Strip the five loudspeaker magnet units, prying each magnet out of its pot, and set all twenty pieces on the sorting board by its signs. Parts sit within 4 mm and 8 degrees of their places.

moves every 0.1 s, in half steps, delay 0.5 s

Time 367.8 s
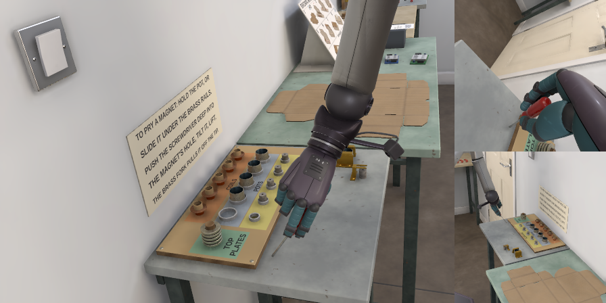C526 R513624412456588518460499408007t514536624i523556624m506561625r490543556l478541551e554494407

R515540494487500468500
R509534495482500460500
R504526500481500455500t501509498m500495498
R501518502480500454500
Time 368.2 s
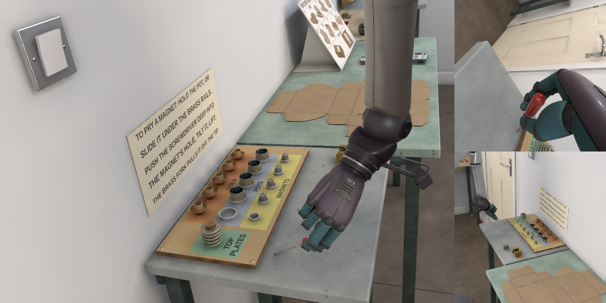C526 R519631411448582523460500408007t514536624i523557624m506561625r490543556l478541551e549502406

R498510504480500454500
R497504506483500462500
R499500505490500474500
hold
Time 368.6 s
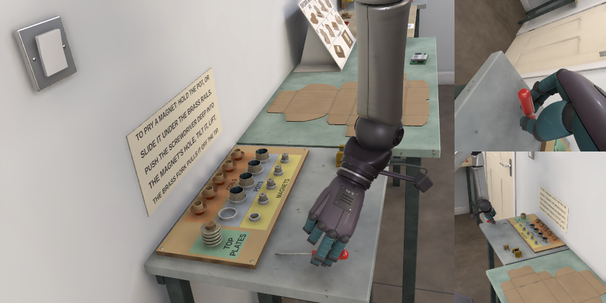C526 R522638409464592515460500408008t514536624i524558625m506560624r490543556l478541551e548503410

hold
Rt501502499i499497499m500500501
Rt501501499i500499500m500501501r499500500
Rt501501500
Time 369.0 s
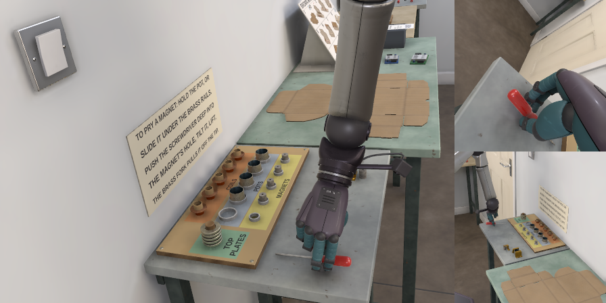C526 R522639409485599506460500408008t514536625i524558625m507560624r490543556l478541551e549503413

Rt500501500i500501500m500499499r500500501
Rt499499500i500501500m500500499r501500500
Rt499498500i500503500
Ri500502500m500499500
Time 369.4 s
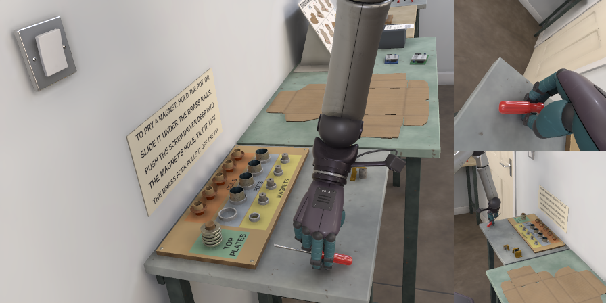C526 R522640409488599506460501408000t515543623i523555624m506557624r490543556l478541551e548503413

Rm500499500
Rt500497500i500501500m500501500
hold
hold
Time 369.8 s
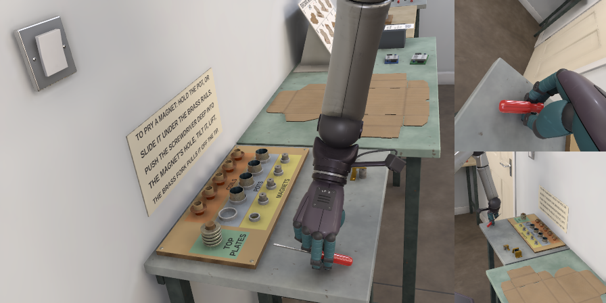C526 R522640409487599506460500408000t514542623i523557624m506557623r491543556l478542551e548503413

hold
Rt500495500i500503500m500503500r500499501l500499501
Rt501493501i500504500m500505501r499500503l500499504
Rt501492501i500504501m500505502r499499504l500499503
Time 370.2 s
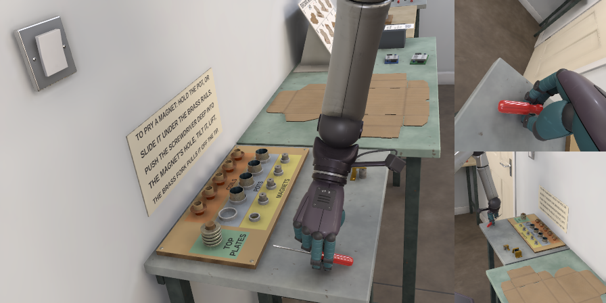C526 R522640409487599506460500408004t514539623i523559624m506557623r491543556l478542551e549503413

Ri500503501m500504502r500498507l501499506
Rt500493501i500506501m500506501
Rr500499505l501499504
Ri501506500m500504500
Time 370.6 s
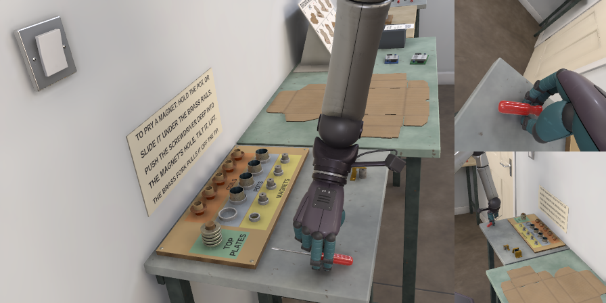C526 R522640409487599506460500408011t514535623i523561624m506560623r491542557l478541552e549503413

Rt500498500i501505500l500500501
Rl500500501
R503500501
hold
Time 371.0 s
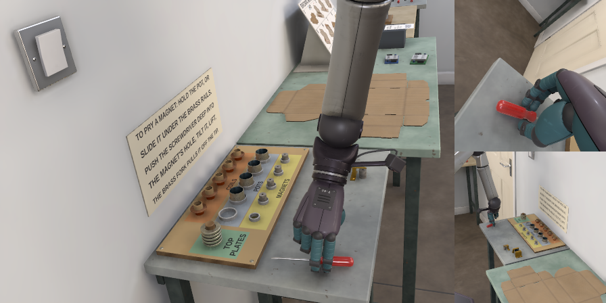C526 R522639409487599506460500408024t515527624i523566625m506567625r490540564l479539558e549503413

hold
R503482501t500498500i500502500m500502500
R503462501
R503438501i500500501
R503424501i500499500
R503426501i500498500
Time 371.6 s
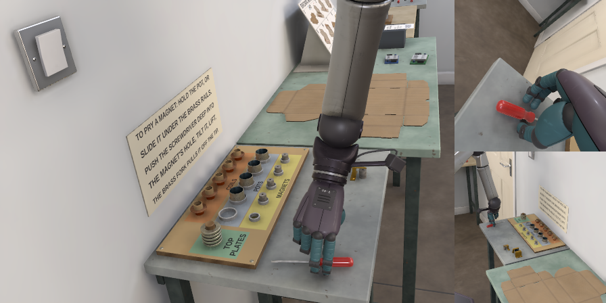C526 R522639409487599506460500408029t515525624i524570625m506569625r490540566l479539560e549503413

R501438502
R503462501
R502480499
hold
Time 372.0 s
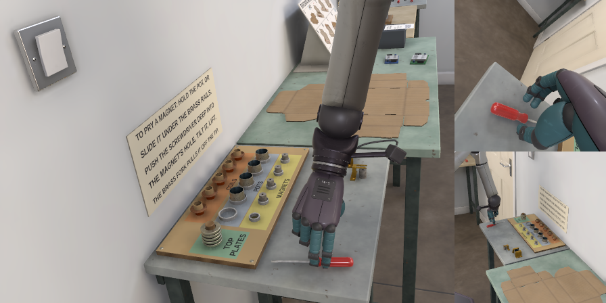C526 R522632409487599506460500408032t514524624i524572626m506571625r490540566l479539560e552497411

hold
hold
R502498503
R502500515
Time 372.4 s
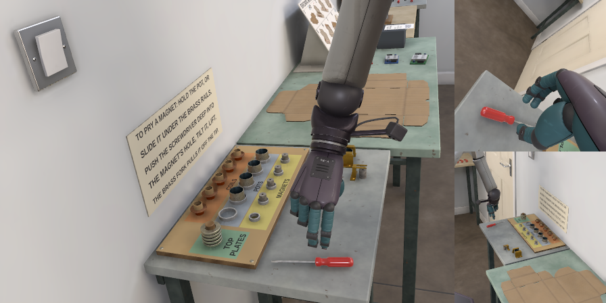C526 R522624409487599506460500408032t514524624i524570625m506571625r490540566l479539560e556490410

R500502544499500503500
R503504590e490522538
R512506643e487534565
R534508688498498501500e489544589
R565508719498496497500e495554611
R600508731497496490500e504558624
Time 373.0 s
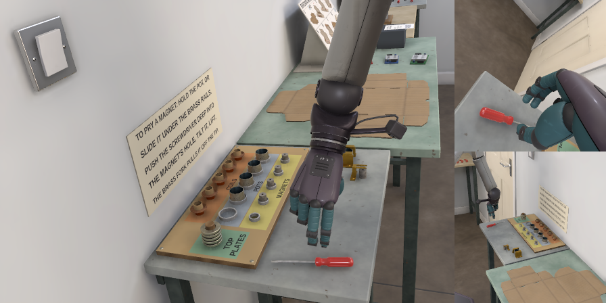C526 R522624410487599506460500408032t514524624i524570625m506571625r490540566l479539560e556490410

R631504725497496486500e514558626
R649500700495496482500e522556619
R647496665494496481500e524550602
R626494619495498482500
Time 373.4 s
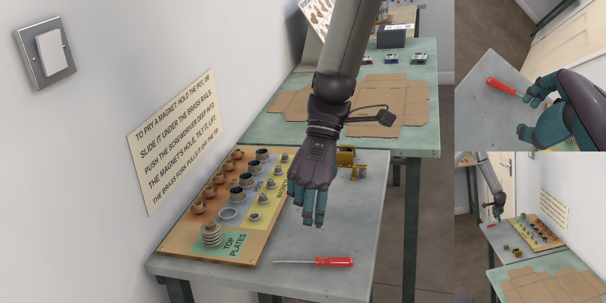C526 R524625432486599505461499408032t514524624i524570625m506571625r490540566l479539560e554497423

R587494572496498489500
R548496535
R519498512
hold
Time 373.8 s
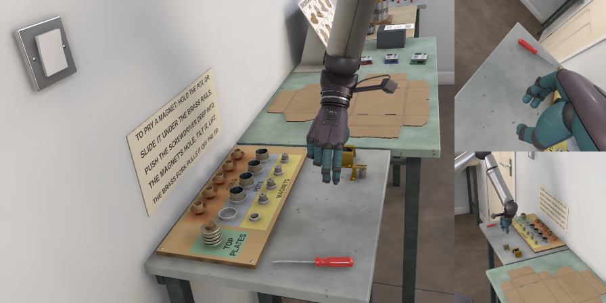C526 R544626467493600502463500407032t514524624i524570625m506571625r490540566l479539560e557506443

hold
R502502499
R501518497501500497500
R498536497
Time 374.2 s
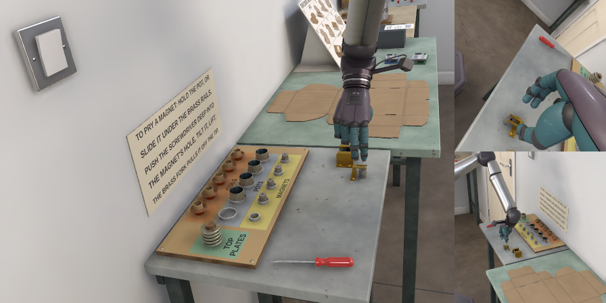C526 R558625480499600500464500407032t515524624i524570625m506571625r490540566l479539560e560509449

R497554495
R497558495
R500552496
R501540497
R502526499
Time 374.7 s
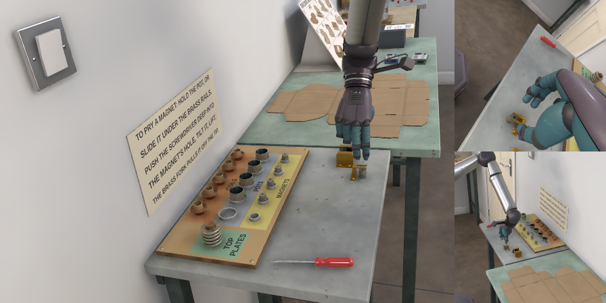C526 R558627480500600500464500407032t514524624i524570625m506571625r490540566l479539560e559510450

hold
hold
Rt500505500i500494500m500494500
Rt500511500i500488500m500488500
